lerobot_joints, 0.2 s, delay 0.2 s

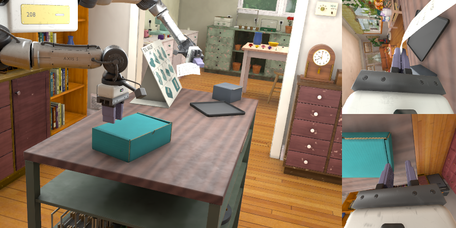R joints 64 22 -74 78 65 -90 36, 589 -111 1007, 0 0 -100, 27 -96 0, 30. L joints 52 95 -106 73 34 57 -48, 344 687 1048, 84 -43 -33, -28 17 -94, 0. Torso joints 487. Base. Camera 1372 -843 1371, -58 75 -31, 77 63 8
{"right_j1.pos": 63.6, "right_j2.pos": 22.4, "right_j3.pos": -73.9, "right_j4.pos": 77.6, "right_j5.pos": 65.1, "right_j6.pos": -89.5, "right_j7.pos": 35.8, "right_grip.pos": 32, "left_j1.pos": 51.7, "left_j2.pos": 95.3, "left_j3.pos": -105.7, "left_j4.pos": 73.2, "left_j5.pos": 34.3, "left_j6.pos": 57.2, "left_j7.pos": -48.1, "left_grip.pos": 0, "t1.pos": 487.4, "forward.pos": 0.0, "left.pos": 0.0, "turn_left.pos": 0.0}

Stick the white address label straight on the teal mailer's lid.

{"right_j1.pos": 62.3, "right_j2.pos": 20.8, "right_j3.pos": -74.1, "right_j4.pos": 82.6, "right_j5.pos": 63.6, "right_j6.pos": -91.3, "right_j7.pos": 43.7, "right_grip.pos": 32, "left_j1.pos": 52.9, "left_j2.pos": 93.1, "left_j3.pos": -102.0, "left_j4.pos": 90.2, "left_j5.pos": 36.2, "left_j6.pos": 49.6, "left_j7.pos": -62.6, "left_grip.pos": 0, "t1.pos": 487.4, "forward.pos": 0.0, "left.pos": -0.1, "turn_left.pos": 0.0}
